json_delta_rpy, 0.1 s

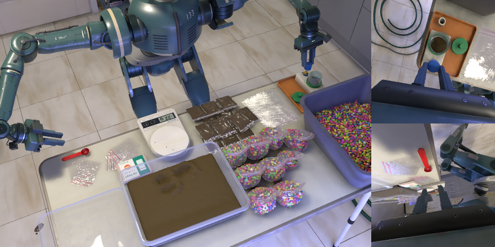R 298 -521 108, 2 80 -59, -100 3 0, 27. L 305 511 105, 25 3 -97, 10 -100 0, 28. Base. Camera 1314 -442 1233, -61 24 -76, 39 92 -2

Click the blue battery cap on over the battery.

{"left": {"position": {"x": -0.2, "y": 0.1, "z": -3.7}, "grip": 0.00}}
